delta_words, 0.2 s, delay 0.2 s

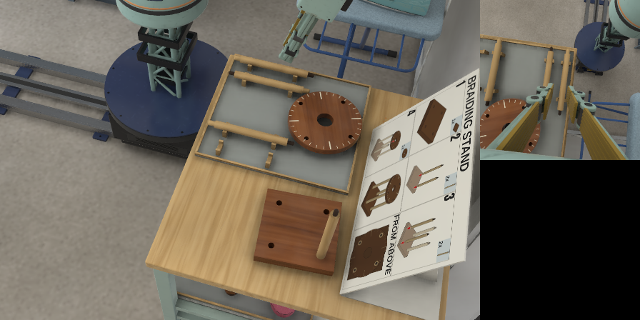R 150 975 968, -26 96 8, 28 0 96, 32. Camera 1092, 3 83 55, 100 -3 0

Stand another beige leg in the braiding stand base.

R left 5 down 19 away 13 tipaway 1 tipleft 2
